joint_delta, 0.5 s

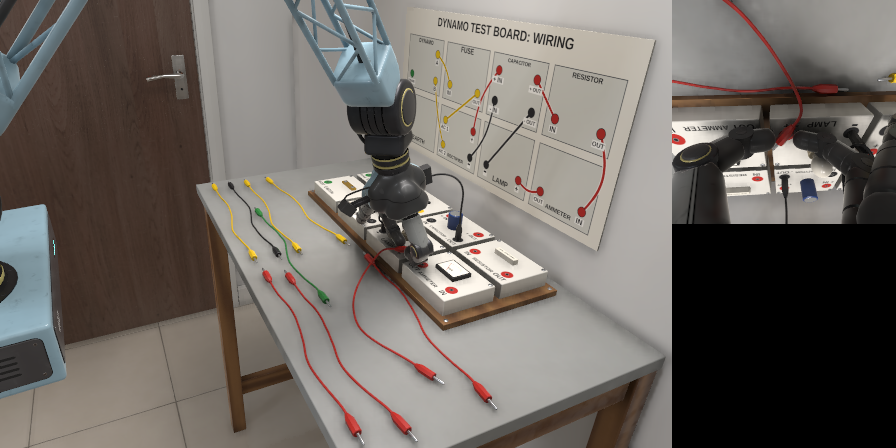R joints 31 36 36 115 137 -26 132, 721 -12 47, 26 4 -97, 11 99 7, 19, tips 0 -22 157, 30 124 157, 0 21 160, -30 125 157. Torso joints 479. Camera 241 -652 503, 42 79 -46, 89 -46 0

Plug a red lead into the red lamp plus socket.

R502497504500504497498485t500506501i500500500m500491500r500500500
